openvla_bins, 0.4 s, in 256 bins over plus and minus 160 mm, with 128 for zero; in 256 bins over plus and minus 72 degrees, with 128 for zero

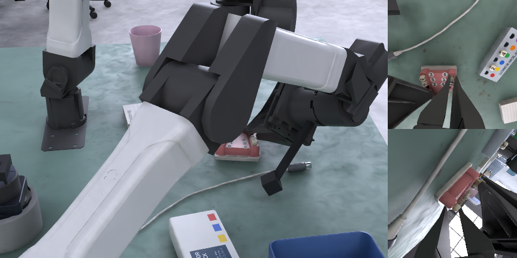R 97 6 969, -50 -1 87, -77 -46 -45, 19. L 41 5 939, 2 89 46, -94 -14 30, 8. Camera 1359, -3 -88 -48

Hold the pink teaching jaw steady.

128 128 128 128 128 128 63 128 132 130 128 128 128 0
